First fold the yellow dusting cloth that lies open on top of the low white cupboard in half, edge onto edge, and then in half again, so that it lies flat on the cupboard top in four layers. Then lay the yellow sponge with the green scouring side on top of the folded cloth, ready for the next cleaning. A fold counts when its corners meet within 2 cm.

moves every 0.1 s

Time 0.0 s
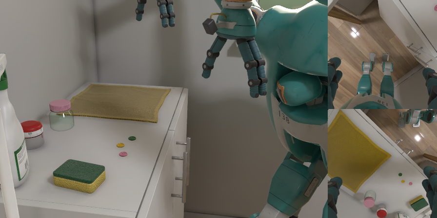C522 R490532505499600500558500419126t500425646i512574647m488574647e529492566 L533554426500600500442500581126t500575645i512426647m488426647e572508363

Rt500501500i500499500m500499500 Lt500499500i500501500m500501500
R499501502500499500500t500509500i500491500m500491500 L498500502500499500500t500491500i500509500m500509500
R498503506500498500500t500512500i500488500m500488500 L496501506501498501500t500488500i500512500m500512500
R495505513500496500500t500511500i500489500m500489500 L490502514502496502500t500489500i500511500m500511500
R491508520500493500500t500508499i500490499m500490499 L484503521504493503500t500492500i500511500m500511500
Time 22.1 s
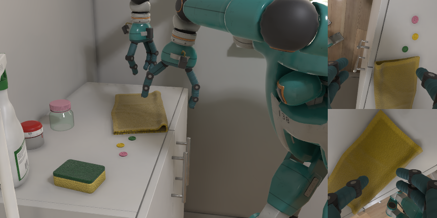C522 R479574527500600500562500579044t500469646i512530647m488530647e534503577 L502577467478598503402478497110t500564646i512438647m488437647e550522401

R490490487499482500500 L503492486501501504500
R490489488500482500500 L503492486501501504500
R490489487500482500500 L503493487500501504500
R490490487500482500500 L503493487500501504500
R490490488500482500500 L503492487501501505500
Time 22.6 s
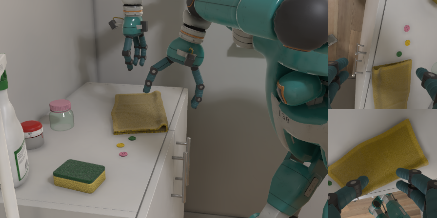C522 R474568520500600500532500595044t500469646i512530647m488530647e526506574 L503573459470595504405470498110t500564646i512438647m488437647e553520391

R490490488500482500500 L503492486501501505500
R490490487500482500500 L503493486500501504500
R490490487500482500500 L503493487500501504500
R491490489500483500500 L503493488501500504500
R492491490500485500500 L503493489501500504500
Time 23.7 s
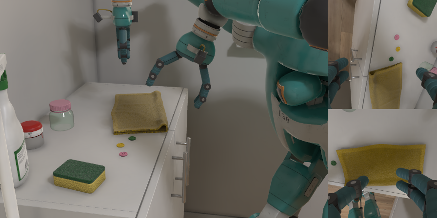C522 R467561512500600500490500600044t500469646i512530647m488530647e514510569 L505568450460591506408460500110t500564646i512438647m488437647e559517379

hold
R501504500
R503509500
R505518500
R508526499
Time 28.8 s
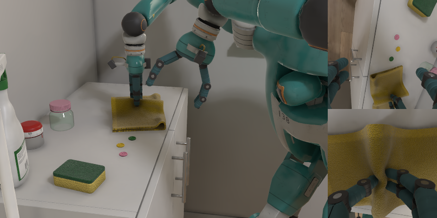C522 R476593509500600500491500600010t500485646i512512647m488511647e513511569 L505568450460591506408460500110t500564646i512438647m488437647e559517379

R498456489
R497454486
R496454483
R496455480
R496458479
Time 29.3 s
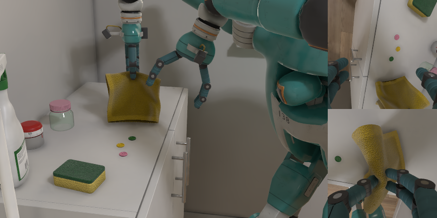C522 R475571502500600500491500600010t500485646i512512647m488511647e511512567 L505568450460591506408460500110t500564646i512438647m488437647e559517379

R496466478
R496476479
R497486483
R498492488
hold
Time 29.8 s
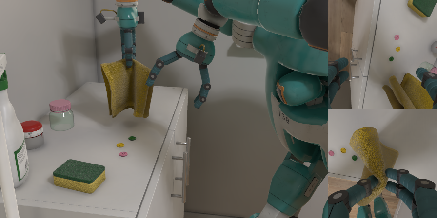C522 R473559492500600500490500600010t500485646i512512647m488511647e502515560 L505568450460591506408460500110t500564646i512438647m488437647e559517379

hold
hold
hold
hold
R500500500
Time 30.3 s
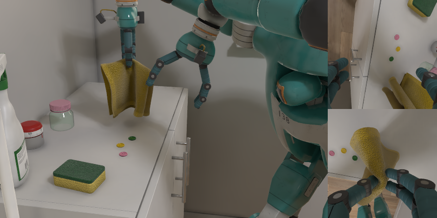C522 R473559492500600500490500600010t500485646i512512647m488511647e502515559 L505568450460591506408460500110t500564646i512438647m488437647e559517379

hold
hold
R499504503499500500500
R499508507498500500500
R499514514495500500500
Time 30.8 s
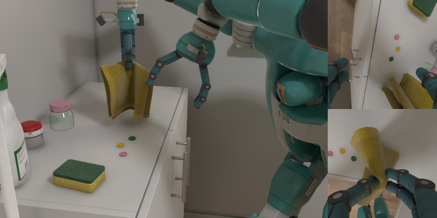C522 R473561494500600498490502600010t500485646i512512647m488511647e503515561 L505568450460591506408460500110t500564646i512438647m488437647e559517379

R498519521491500499500
R497518529487500499500e540485527
R497515534484500498500
R497515536483500498500
R497518538483500499500 L500500500
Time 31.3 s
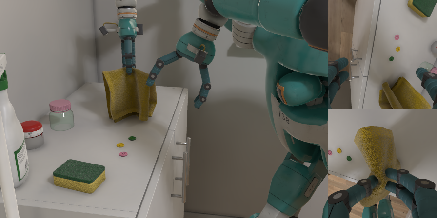C522 R471571510503596472491528595009t500485646i512512647m488511647e523507573 L505568450460591506408460500110t500564646i512438647m488437647e559517379

R497524538483500499500
R497529538483500499500e521505512
R497532534484500499500e511511510
R498532530486500499500
R499530524490500499500
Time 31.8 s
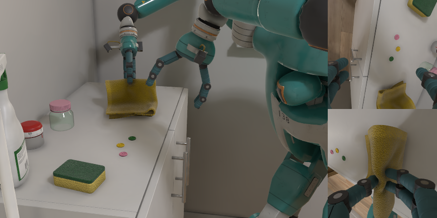C522 R469586527505583445492555583009t500486646i512512647m488510647e533510579 L505568450460591506408460500110t500564646i512438647m488437647e559517379

R499527519493500499500
R499525515494499499500
R500523513495499500500i500496499
R500518510496500500500
R500512507
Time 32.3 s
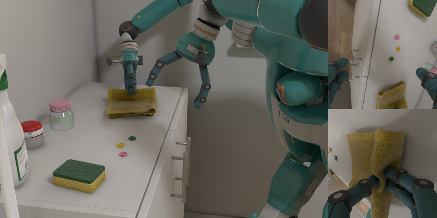C522 R469597534506577437493563577007t500486646i512510647m488510646e529514579 L505568450460591506408460500110t500564646i512438647m488437647e559517379

R500506503499500500500t500505498m500496499
R500502501
hold
hold
R500496498
R500491496
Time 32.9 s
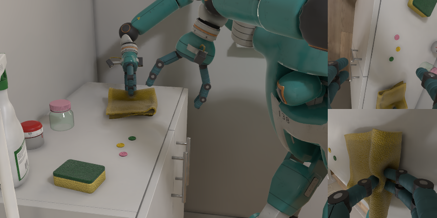C522 R469598534506577437493564577007t500486646i512510647m488509646e528514579 L505568450460591506408460500110t500564646i512438647m488437647e559517379

R501484492
R501478488
R501474485e509498503
R501474486
R500476493499500500500
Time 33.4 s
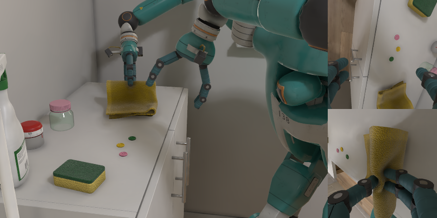C522 R469586528506577437492563577007t500486646i512510647m488509646e533512580 L505568450460591506408460500110t500564646i512438647m488437647e559517379

R500479501
R498488512
R498496519
R498500519
R499501513
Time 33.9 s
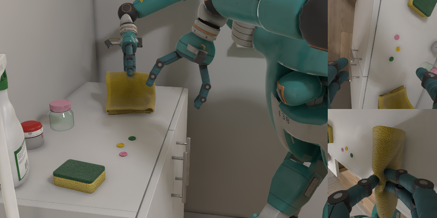C522 R469581533506577436492564577007t500486646i512510647m488510647e535512581 L505568450460591506408460500110t500564646i512438647m488437647e559517379

R500501506
hold
hold
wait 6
R500499501499500500500
R499498501496500499500
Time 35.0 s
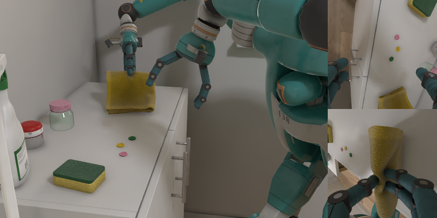C522 R469581536506576435492565576007t500486646i512510647m488510647e535512581 L505568450460591506408460500110t500564646i512438647m488437647e559517379

R499497501493500499500
R499496501490500499500
R500496502487501498500
R500495502485501498500
R500495502485500499500
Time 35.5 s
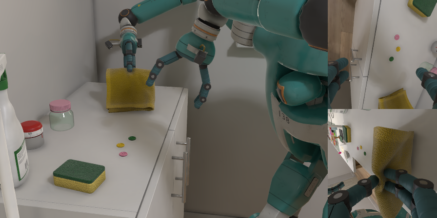C522 R469578536508560420495580560007t500486646i512510647m488510647e533515581 L505568450460591506408460500110t500564646i512438647m488437647e559517379

R499495502487500499500
R500497502492500499500
R500498501495500499500
R500499500
hold
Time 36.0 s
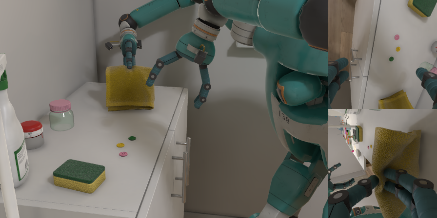C522 R468576536508550414496587550007t500486646i512510647m488509646e531518581 L505568450460591506408460500110t500564646i512438647m488437647e559517379

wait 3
R500499500
R501496497
R501492495500500501500
R501490494e507501503
R501490494
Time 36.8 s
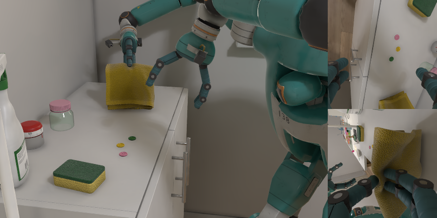C522 R469574535508550414495586550007t500486646i512510647m488509646e533517582 L505568450460591506408460500110t500564646i512438647m488437647e559517379

hold
R500498499
hold
hold
hold
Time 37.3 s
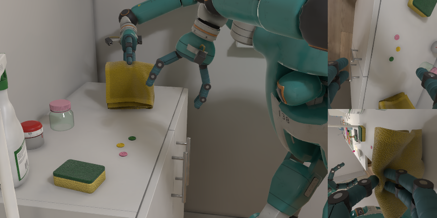C522 R469572534508550414495586550007t500486646i512510647m488509646e534517582 L505568450460591506408460500110t500564646i512438647m488437647e559517379

hold
hold
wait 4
R500501505
R499503510
R499506518
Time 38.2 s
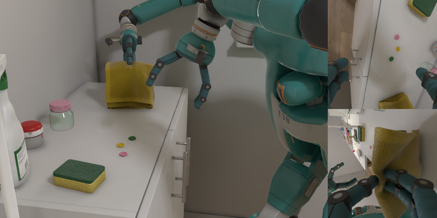C522 R469573536508550414495586550007t500486646i512510647m488509646e534517582 L505568450460591506408460500110t500564646i512438647m488437647e559517379

R498509523500499500500
R498512525501499500500
R498515524502500500500
R498517523505500500500
R498517522507500500500
